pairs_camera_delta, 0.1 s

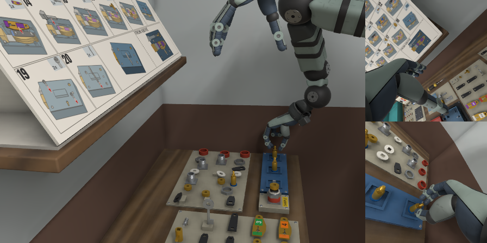R 285 76 1090, -3 94 34, -81 -22 54, 18, tips 12 24 104, 20 56 105, 5 55 105, -8 34 53. L 103 -117 552, 6 94 34, 99 -3 -10, 81, tips 13 10 103, 18 -89 104, 3 -89 105, -11 -90 102. Base. Camera 1320, -6 -94 -34

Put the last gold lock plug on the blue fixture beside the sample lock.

R: position x=-21 y=-20 z=-26 rotation rx=+0.2 ry=-7.3 rz=-3.5 grip=+6 thumb thumb_x=+0 thumb_y=-3 thumb_z=+0 index index_x=+0 index_y=+3 index_z=+0 middle middle_x=+1 middle_y=+3 middle_z=+0 ring ring_x=+0 ring_y=+0 ring_z=+2 | L: position x=+0 y=+0 z=-1 | base forward=+0 left=+0 turn_left=+0.0
